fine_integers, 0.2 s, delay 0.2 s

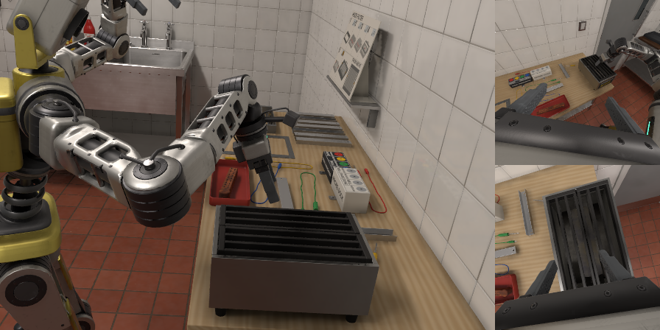R 441 -352 242, 36 -17 -92, -42 -91 0, 80. L 344 133 539, 46 -69 -56, -87 -48 -12, 110. Base. Camera -10 -1084 657, 43 81 -40, 90 -44 8
44052,-35171,24195,29217,-6460,6125,7975,34395,13261,53942,20879,-13300,12094,11000,0,0,0

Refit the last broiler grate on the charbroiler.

40854,-35039,26003,29226,-6471,6054,7975,34388,13258,53950,20883,-13298,12098,11000,4,-10,-4
